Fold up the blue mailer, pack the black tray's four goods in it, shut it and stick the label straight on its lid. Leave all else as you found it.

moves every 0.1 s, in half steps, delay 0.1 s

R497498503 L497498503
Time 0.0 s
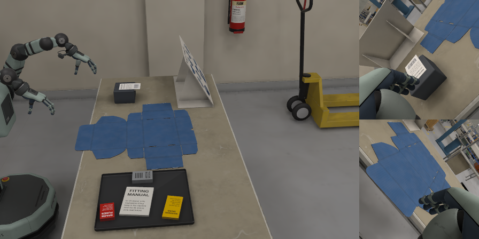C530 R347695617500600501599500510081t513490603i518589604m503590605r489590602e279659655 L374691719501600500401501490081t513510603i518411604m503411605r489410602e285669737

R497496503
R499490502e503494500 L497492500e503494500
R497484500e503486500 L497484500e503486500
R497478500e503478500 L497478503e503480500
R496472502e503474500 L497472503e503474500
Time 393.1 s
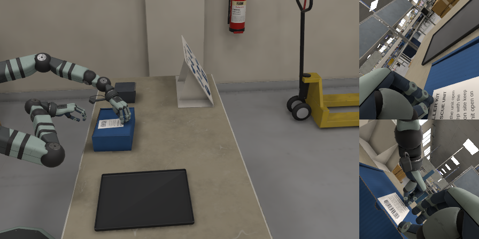C530 R389705617550585516581447525019t523529604i518563606m503558607r489556603e381695538 L434714630525594476435535568000t512461600i521457606m504459605r490458602e339658670

Rt509548463i503538479m501556479r497555480
Rt493535472r498539479 Lt496502501
Rt489519485i501507494m500513489
Rt494505497i500504495m500505495r499506493
Rt496502500m500503497 L493508499
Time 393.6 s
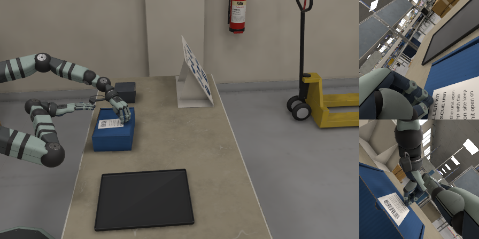C530 R389705617550585516581447525024t549586563i522619584m504627588r486620584e381695538 L434714630525594476435535568000t512461600i521458605m504459605r490458602e339658670

R500518503496496507500t498501500i500502498m500503497 L490500515
R501542508492488519500m500502497r500501499 L485488534
R501554511491484524500 L481486557
R501556511491484524500t501500500i500502498 L477490572
R502552510492486519500i500502498m500501498 L476496579
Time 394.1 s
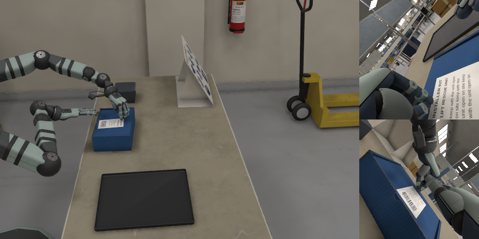C530 R390714619536592515585461535025t547587562i522621582m504628587r485622582e376704535 L431712639524594476435534568000t512461601i520458605m504459605r490458602e336656674

R503548505494490516500m500501499 L475498581
R506542502m500502497 L475500578i499502500
R504534501499498502500t499500500 L479502573
R501520498 L485510550
L492518519
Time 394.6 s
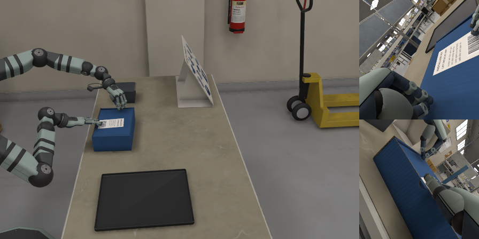C530 R391726620526596513586471542025t547587562i522621581m504627588r485622582e368715533 L425713660524594476435534568000t512461601i520458606m504459605r490458602e330657683

Rm500502498 L496516502
Rm500503497
R500500500
Rm500503497 Lt497502500
hold
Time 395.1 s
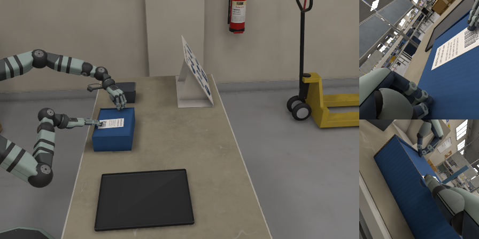C530 R391726620526596513586471542026t547587562i522621581m504629586r485622582e368715533 L425714661525594476435534568000t512461601i520458606m504459605r490458602e330659684

R498502499
R498506499m500499501 Li499502499
R500508500m500498502
R500508500
R513508500
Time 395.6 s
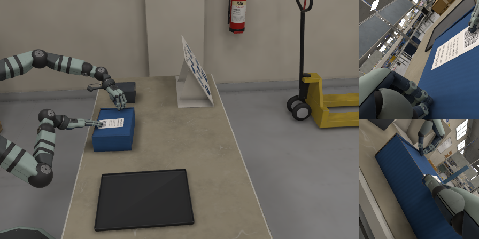C530 R391728620526596513586471542026t547587562i522621581m504630584r485622581e368714532 L425714661525594476435534568000t512462600i520458605m504460604r490458602e330659684

R532508503
R542508503i500499501m500498503
R544508500i500499501r500499502
R544508500m499496504 Lm499500500
R544508500i500499501m499498503r500498503
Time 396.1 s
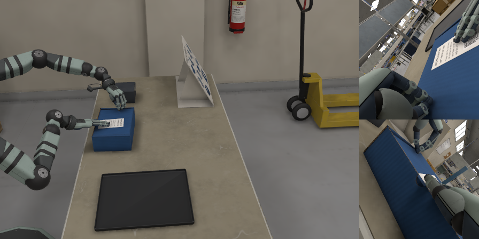C530 R400728620527595513585469542027t547587562i523621581m504631583r485623580e366717532 L425714661525594476435534568000t512462600i520458605m504459605r490458602e330659683

R544510500i500500499m499497503r500499502
R545510498i500499500m499496504r500498502
R545510498499502504500i500500499m499497503
R544512500i499499500m499496505r499498502
R534514512i499500498r499499501
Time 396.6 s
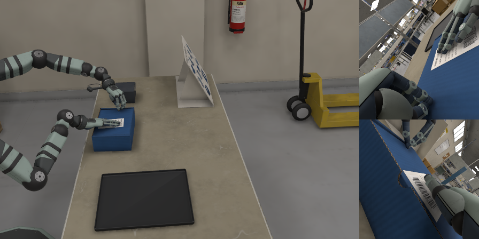C530 R412728621528595514585468542026t547587562i523620582m504630584r486622582e361722536 L424714661524594476435534568000t511461600i520458605m503459604r490458602e330659683

R522512526i499500498m499496505r499498502
R505512535i500500497r499499500
R489512538i501501497m501496504r500499500 Li499502499
R473512527i501501496r501499500 Lm501500501
R458510510496498505500i501502496r502499500
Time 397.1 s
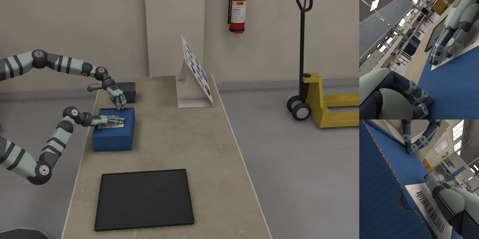C530 R414728628528595514586468540026t547587562i522621580m501630584r483622581e364719542 L425714661524594476435534568000t511462600i519458605m503460604r490458602e330659683

R452508502i500500501m503494506r503498501
R452508499i500501501m503494507r502498500 Lm500500501
R453510497r502499500
R453510497i500498503r501499499
R452508499m501493508r501499499
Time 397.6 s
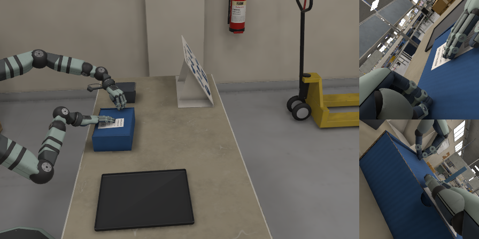C530 R403729628528595514586469541028t547587562i523623579m504631583r485623579e367716540 L425714661524594476435534568000t511462600i519458605m503460604r490458602e330659684

R453508497m501492509r501498500 Lm500499501
R451508496m501492509r500498501 Li500502500
R453508497i500498502m500491509r500498502 Lt498501500
R467508499m500491509
R483508499i500498502m500491510r500499503
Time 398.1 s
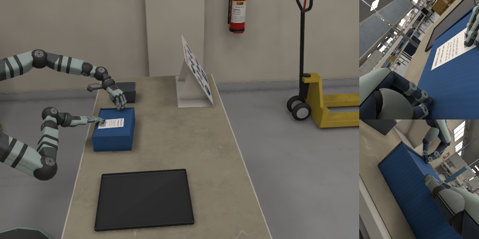C530 R392729628528595514586469541027t547587562i523621580m504631583r486622579e371711539 L425714661524594476435534568000t511462600i520458606m503459604r490458602e330659684

Rm501491510r499499503
Ri500498502m501490510 Li499502499
R496508499i500498503 L497508497t498501500
R497488497r500498503 L497488500t497507501i500498501m499494502r499495501
R494464495m501490510r500497504 L496462502t497520502i501486503m499483502r499483502
